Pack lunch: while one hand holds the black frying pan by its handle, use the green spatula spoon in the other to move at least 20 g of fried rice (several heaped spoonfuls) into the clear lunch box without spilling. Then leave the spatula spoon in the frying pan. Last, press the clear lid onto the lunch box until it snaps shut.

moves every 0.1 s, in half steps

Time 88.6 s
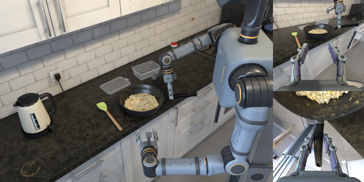C536 R547720545515595472522524595029e613637575 L505709458496516599600500504062e587684394

R480496426494544502500
R475496428494544502500
R470494428496546502500
R467494429496546502500
R461494432496546502500
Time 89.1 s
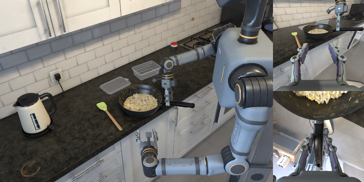C536 R541720531505595469550524583029e617653565 L505709458496516599600500504062e587684394

R457496438496546502500
R452496440496546502500
R449496443496546502500
R446494447496546502500
R444494452497546503500
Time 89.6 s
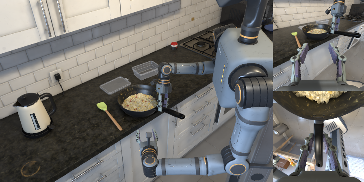C536 R529720517493595468578525557029e614673544 L505709458496516599600500504062e587684394

R440494458499546503500
R437494463499546503500
R434494466499548503500
R433496473499546503500
R433494478499546503500
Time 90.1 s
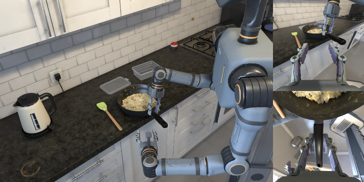C536 R515720509482595473594525525029e605683522 L505709457496516599600500504062e587684394

R437494485499542503500
R451494490499534503500
R467494494499524503500
R484494498
hold
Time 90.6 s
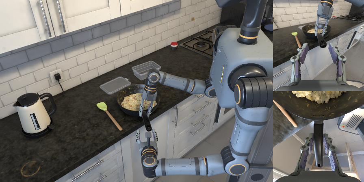C536 R504720506476595478597525503029e597684512 L504710457496516599600500504062e587684394

hold
hold
R503494501499502503529
hold
hold
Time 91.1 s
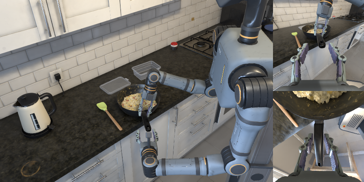C536 R504720506476594478597526503039e597684513 L505709457496516599600500504062e587684394

hold
R502500499
hold
hold
hold
R504496500
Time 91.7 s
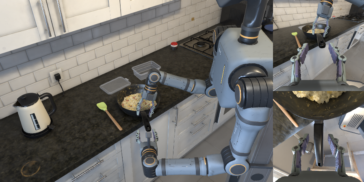C536 R504720506475594478597526502058e597684513 L505709457496516599600500504062e587684394

R504492500
R505480502
R509462505
R506442510 L504498500
R501430517505500502500 L508498503500496500500
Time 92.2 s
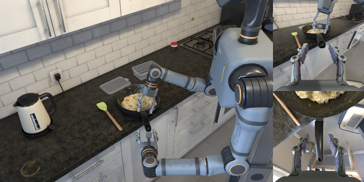C536 R505713507475594478596526502058e597684515 L505709457496516599600500504062e587684394

R478432526511498506484 L516498508500492500500
R445448535522494511500 L523500514500486500500
R415468539530492509500 L528500515500486500500
R391488540536490509500 L524500512500486500500
R379504537538488504500 L516500507
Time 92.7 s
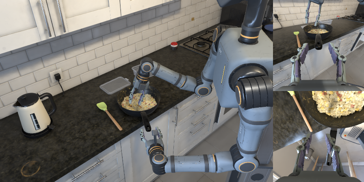C536 R489704516470595495594531513042e583682513 L509710460486516598599500514062e596684396

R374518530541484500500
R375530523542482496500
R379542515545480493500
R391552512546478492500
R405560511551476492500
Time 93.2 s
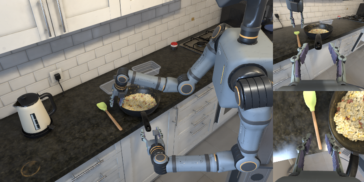C536 R461714521475594521592517534042e558672504 L510710460486516598599500515062e598684397

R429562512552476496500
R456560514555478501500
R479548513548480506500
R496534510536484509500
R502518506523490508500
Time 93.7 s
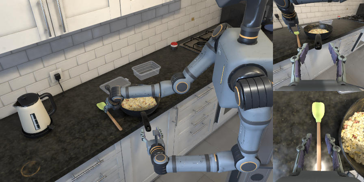C536 R453724524471583548587502550042e551666499 L510710460486516598599500515062e598684397

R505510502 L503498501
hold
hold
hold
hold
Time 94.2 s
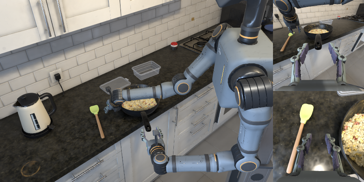C536 R453726524468580551586501551042e552666498 L510710460486516598599500514062e597684397

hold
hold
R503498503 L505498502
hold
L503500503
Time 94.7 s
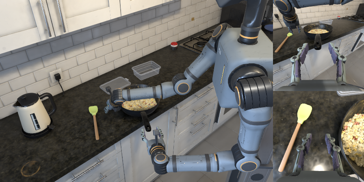C536 R453726525468580551586502551042e552667498 L510710461486516598599500514062e598684397

hold
hold
hold
R491492499499494498532
R476486499499488498500
R454476497497476497500
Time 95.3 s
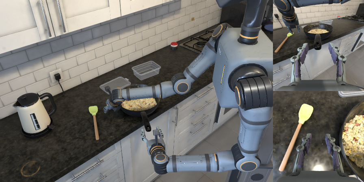C536 R451725525467580550584501554046e551665498 L510710461486516598599500514062e598684397

R441474494495468498500
R436470487496460500500
R442474479498456501500
R450478467500454504500
R458480456502454506500
